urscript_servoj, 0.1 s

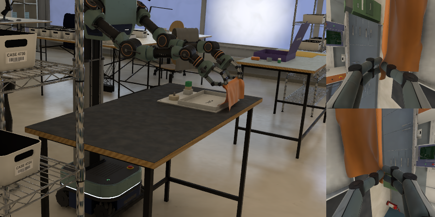R joints 50 -9 46 1 -42 -2, 838 -108 138, 80 17 -58, 59 0 81, 0, tips 0 -1 145, 12 12 147, -12 12 146. L joints 53 -11 43 -1 -41 1, 843 91 145, 79 -17 -58, -59 0 -81, 0, tips 0 9 145, 12 -4 147, -12 -3 146. Torso joints 720. Base. Camera 1566 -1968 533, -48 84 -26, 86 51 5
servoj([0.8757, -0.1586, 0.8068, 0.0237, -0.7389, -0.0305]) # right
rq_move(255) # right
set_thumb([0.000, -0.001, 0.145]) # right
set_index([0.012, 0.012, 0.147]) # right
set_middle([-0.012, 0.012, 0.146]) # right
servoj([0.9198, -0.1867, 0.7436, -0.0218, -0.7210, 0.0145]) # left
rq_move(255) # left
set_thumb([0.000, 0.009, 0.145]) # left
set_index([0.012, -0.004, 0.147]) # left
set_middle([-0.012, -0.003, 0.146]) # left
set_torso([0.720])
set_base([0.000, 0.000, 0.0000])

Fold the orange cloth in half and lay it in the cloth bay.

servoj([0.8310, -0.1629, 0.8932, 0.0153, -0.8826, -0.0128]) # right
set_thumb([0.000, 0.018, 0.134]) # right
set_index([0.012, -0.006, 0.140]) # right
set_middle([-0.012, -0.003, 0.140]) # right
servoj([0.8724, -0.1912, 0.8290, -0.0196, -0.8560, 0.0258]) # left
set_thumb([0.000, -0.007, 0.136]) # left
set_index([0.012, 0.010, 0.139]) # left
set_middle([-0.012, 0.011, 0.139]) # left
set_base([0.000, 0.000, 0.0001])
